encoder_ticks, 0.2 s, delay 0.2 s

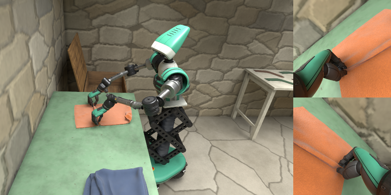R joints 65 27 -71 85 33 -64 50, 603 -51 817, 2 1 -100, 99 16 2, 1, tips 17 33 124, 21 49 125, 6 49 125, -12 47 121, -28 49 109. L joints 81 50 -94 102 37 -62 78, 567 185 817, 3 0 -100, -99 -15 -3, 0, tips 15 -34 125, 21 -48 125, 3 -47 125, -12 -47 122, -28 -49 110. Torso joints 241. Base. Camera 541 1517 1750, -20 -86 -47, -98 17 11
2786,2359,1243,3019,2427,1325,2621,1,17,33,124,21,49,125,6,49,125,-12,47,121,-28,49,109,2967,2612,974,3204,2467,1342,2932,0,15,-34,125,21,-48,125,3,-47,125,-12,-47,122,-28,-49,110,241,0,0,2048

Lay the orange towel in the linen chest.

2788,2360,1244,3022,2429,1321,2620,0,21,74,103,18,26,113,5,37,119,-12,47,121,-28,49,109,2970,2614,977,3207,2472,1338,2927,0,20,-76,104,18,-27,114,5,-36,119,-12,-47,122,-28,-49,110,241,0,0,2048
